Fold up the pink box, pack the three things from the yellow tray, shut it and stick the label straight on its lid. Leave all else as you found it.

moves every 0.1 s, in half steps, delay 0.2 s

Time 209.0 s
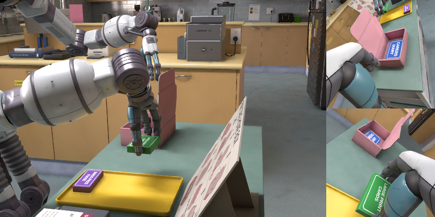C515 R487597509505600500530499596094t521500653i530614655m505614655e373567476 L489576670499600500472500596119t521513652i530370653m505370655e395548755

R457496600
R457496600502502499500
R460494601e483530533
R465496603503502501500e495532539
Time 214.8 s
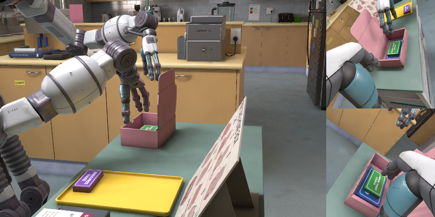C515 R475596574505600501533498594119t522485651i530629654m506631654e376583500 L489576670499600500472500596119t521513652i530370653m505370655e395548755

R458504399498496501500e437470437
R459508398499494503500e439468441
R462508399501492502500e440466445
R464510398500492500500e442464449
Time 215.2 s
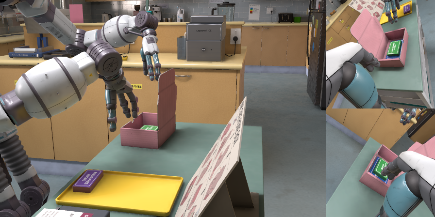C515 R467595555505600500532498595119t522485651i530629654m506631654e362578486 L489576670499600500472500596119t521513652i530370653m505370655e395548755

R464512398498492501500e445462451
R462512399498492501500e448460454
R462512399499492503500e451460460
R464512398499492503500e454462463
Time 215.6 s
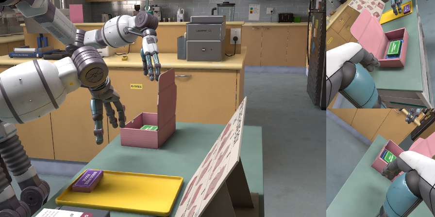C515 R459597533505600501527497596119t522485651i530629654m506631654e349570474 L489576670499600500472500596119t521513652i530370653m505370655e395548755

R465510400498492501500e457460466
R465512406498492501500e462466472
R480506441498494501500e480478482
R493502479
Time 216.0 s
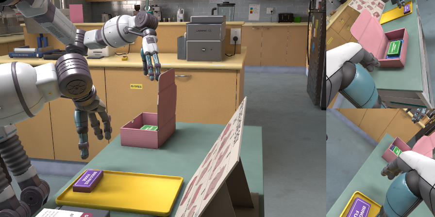C515 R450600508505600502520497598119t522485651i530629654m506631654e338562466 L489576670499600500472500596119t521513652i530370653m505370655e395548755

R500500500
hold
hold
hold
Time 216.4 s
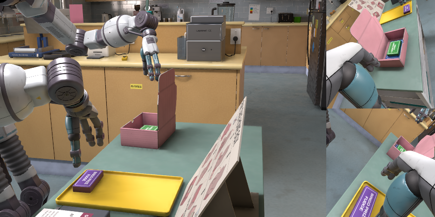C515 R447601500505600502517498598119t522485651i530629654m506631654e335559464 L489576670499600500472500596119t521513652i530370653m505370655e395548755

hold
R501532497t500504502i500497501m500496501
R503562497500502500500
R501574497
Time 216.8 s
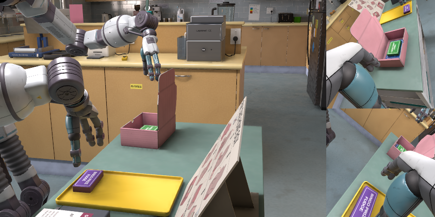C515 R447601501505600501518498598119t522485651i530629654m506631654e335559464 L489576670499600500472500596119t521513652i530370653m505370655e395548755

R502562495500502500500
R500548496
R500534500
R500524500
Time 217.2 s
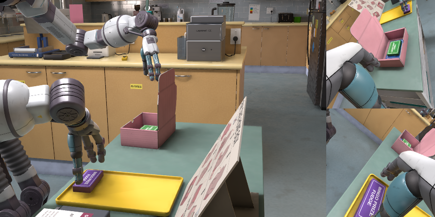C515 R447613500504600501518498598118t522489653i530626655m506627655e334563467 L489576670499600500472500596119t521513652i530370653m505370655e395548755

R500516500
hold
R500508500
R500508500m500499500
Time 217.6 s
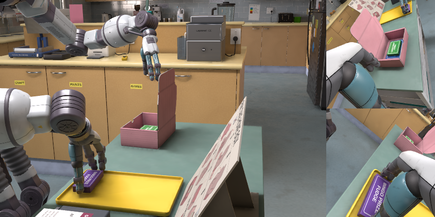C515 R447619500505600502519498598117t522489653i530626655m506627654e334564469 L489576670499600500472500596119t521513652i530370653m505370655e395548755

hold
hold
R498508494
R498510490m499499501
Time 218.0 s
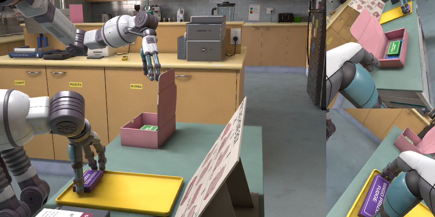C515 R447620500505600503519497598117t522489653i530626655m506627654e334565469 L489576670499600500472500596119t521513652i530370653m505370655e395548755

R498514490i500501500
R499512492m500500501
R500512496
R499510498i500495501
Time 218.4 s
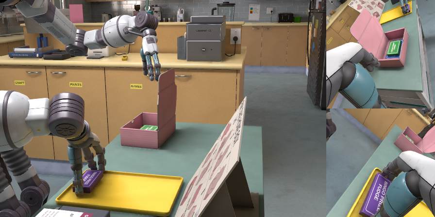C515 R447621499505600503519496598119t522489653i530629654m505627654e334565469 L489576670499600500472500596119t521513652i530370653m505370655e395548755

Ri500494502m500498500
Ri500493502
Rt500505501i500496501m500500499
Rt500510502i500494502m500499500
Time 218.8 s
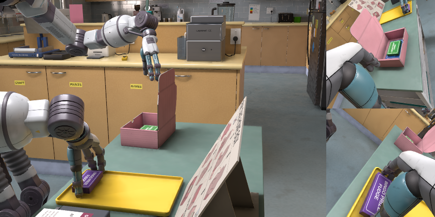C515 R447621498505600504519496598119t522489653i530631653m506627655e334565469 L489576670499600500472500596119t521513652i530370653m505370655e395548755

Rt500514503i500491503m500497501
Rt500512502
Ri500490503m500497500
R500506500i500490503
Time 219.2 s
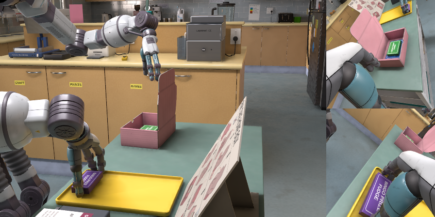C515 R447621498505600503519496598113t521495654i530632653m506625655e334565469 L489576670499600500472500596119t521513652i530370653m505370655e395548755

R500504500m500497500
R499494498i500490503m500496500
R499480498
R500452500t500507501m500494501
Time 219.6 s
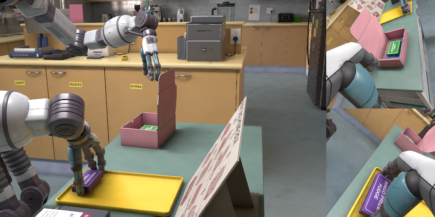C515 R447620498504600503519496598108t522499655i530629654m506626655e334564469 L489576670499600500472500596119t521513652i530370653m505370655e395548755

R500432500m500495500e500482485
R498450501
Rt499509501
hold
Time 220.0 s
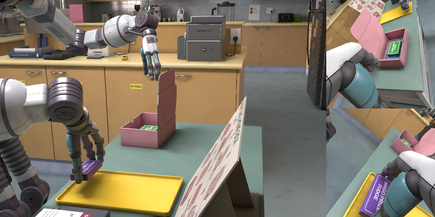C515 R447612498505600501519498598106t522499655i530625655m506624655e334562466 L490576670499600500472500596119t521513652i530370653m505370655e395548755

hold
R505460511
R510426528500502500500
R519434557500504500500
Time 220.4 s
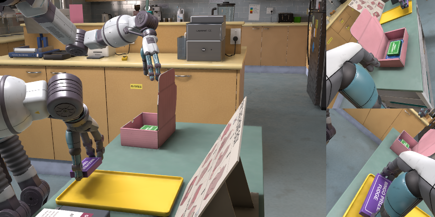C515 R447610498504600501519498598105t521499655i530625655m505624654e334561466 L490576670499600500472500596119t521513652i530370653m505370655e395548755

R528470583500506500500
R535488598500508500500e544538532
R536492597502508499500
R535494598502508499500
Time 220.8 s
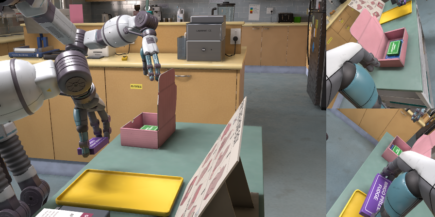C515 R451598509504600500522499598105t521499655i530625655m505624654e339561466 L489576670499600500472500596119t521513652i530370653m505370655e395548755

R535494598502508499500
R535494598502506499500e554540547
R535494598502506499500e554540551
R537496599500506500500e557536552
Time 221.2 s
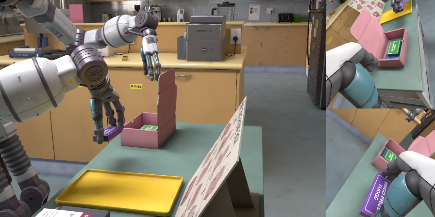C515 R459596530504600500528499596105t521499655i530625655m505624654e350569473 L489576670499600500472500596119t521513652i530370653m505370655e395548755

R538496597499506498500t501509501i499497501m501495501e557532554
R538498597501504497500e557532559
R538500597502504499500
R542502595
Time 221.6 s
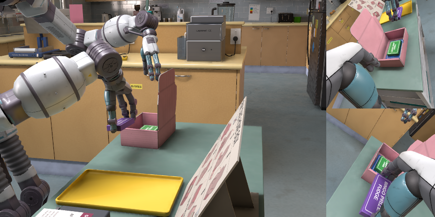C515 R468596554504600499532499595105t521500655i530626655m506624655e363577485 L490576670499600500472500596119t521513652i530370653m505370655e395548755

R544504594
R542506595
R542506595e555518570
R544508594e552516573
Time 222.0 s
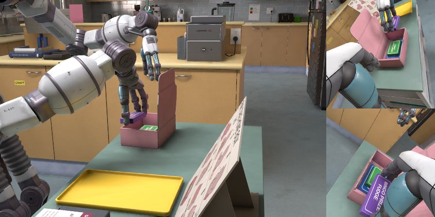C515 R477597575504600500534499594105t522499655i530626655m506624655e377582498 L489576670499600500472500596119t521513652i530370653m505370655e395548755

R542516591e546512569
R532544567
R521568541
R509560516
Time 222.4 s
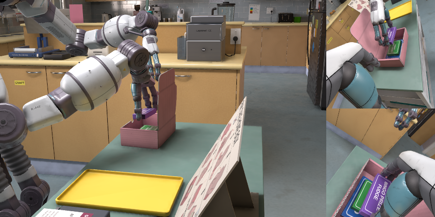C515 R486599595504600500533499594105t522499655i530626655m506624655e389585513 L490576670499600500472500596119t521513652i530370653m505370655e395548755

R501534502
R498524496
R499524498
R500522500
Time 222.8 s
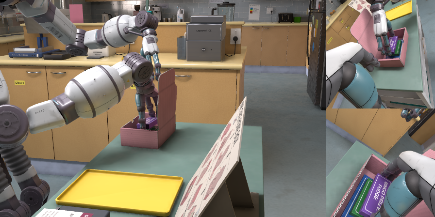C515 R488610598504600500533499594105t522499655i530626655m506624655e389587518 L490576670499600500472500596119t521513652i530370653m505370655e395548755

R500520500
hold
hold
hold
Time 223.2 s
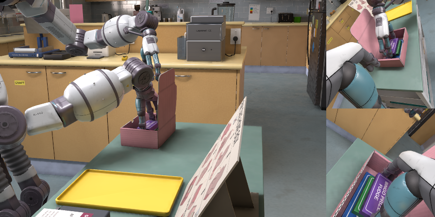C515 R488614598505600500533498594105t522499654i529626655m506623655e387587518 L489576670499600500472500596119t521513652i530370653m505370655e395548755

R500500500500500500500
hold
hold
hold
Rt499508501i501497501m499496500
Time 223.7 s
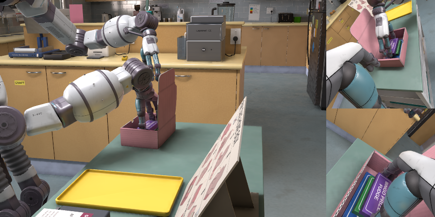C515 R488614598505600501534497594105t522499654i529626655m506623655e387588518 L489576670499600500472500596119t521513652i530370653m505370655e395548755

Rt500503500i500499500m500498500
Rt500499500i500501500m500501500
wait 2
Rt500500501i500502499m500501500
Rt500499500i500503498m500503500
Rt500499500i500504498m500503500
Ri500506497
Ri500507497
Rt501500500i500507496
Ri500507496
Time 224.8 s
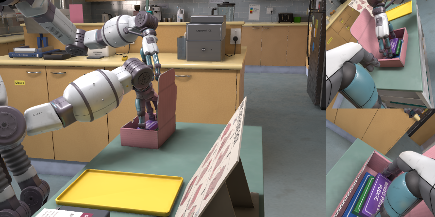C515 R488614598505600501534498594112t521494654i529627654m506627655e387588518 L489576670499600500472500596119t521513652i530370653m505370655e395548755

Ri501506496
hold
Rt500497500i501500500m500501500
Rt500495499i500498502
Rt499495498i500495503
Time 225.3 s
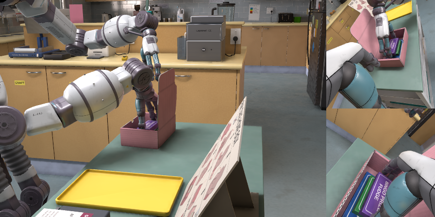C515 R488614598505600501534498594116t522494654i529634651m506627655e387588518 L489576670499600500472500596119t521513652i530370653m505370655e395548755

Rt500496499m500501499
Ri500497501
hold
hold
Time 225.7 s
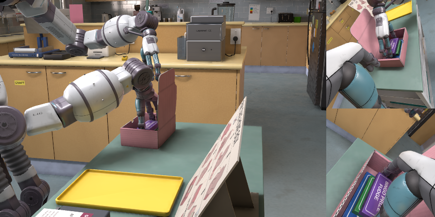C515 R488614598505600501533498594119t521489652i529628654m506628655e387588518 L489576670499600500472500596119t521513652i530370653m505370655e395548755

R500498500i501501500
R498480501
R497458499t500499500i501500500m500498500 Li500504501m500501500
R494434490t500502500i500496500m500495500 L510498487499514498500t500496501i500507501m500504500
R485420476t500506501i500492500m500492500 L521496472496528495500t500493501i500510501m500508500
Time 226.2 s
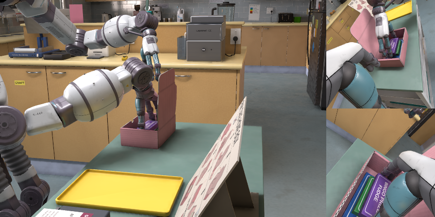C515 R488612598505600501533498594119t522488652i530628654m506629654e387587517 L489576670499600500472500596119t521513652i530370653m505370655e395548755

R476428447t500510501i500490500m500490500 L530494463494536496500t500490501i500510500m500510500
R465450421t500512501i500490500m500489500e475486445 L530494463494538496500t500489500i500510500m500511500
R458468409t500510500i500490500m500488500e459488437 L528494464496538495500t500489500i500510500m500511500
R456472406i500489500m500489500e452484433 L527494465496538495500t500489500i500511500m500511500
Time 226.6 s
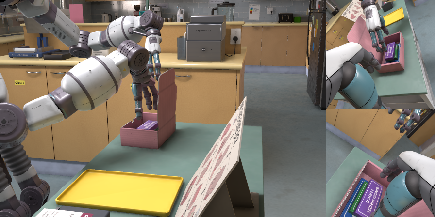C515 R485597593505600500534498594108t522492653i530620654m506621654e389584512 L493575665502600497489503599107t521507653i530381655m505378654e402551750

R456472406498498501500t499502498i500489500m500489500e452480433 L527494465496538495500t500489500i500511500m500511500
R458474405t499505499i500489500m500489500 L527494467494538496500t500489500i500511500m500511500
R473474414500488500500t500508500i500489500m500489500 L527496467494538496500t500489500i500511500m500511500
R492470423504474498500t500510500i500495500m500490500 L527496467496538495500t500489500i500505500m500511500
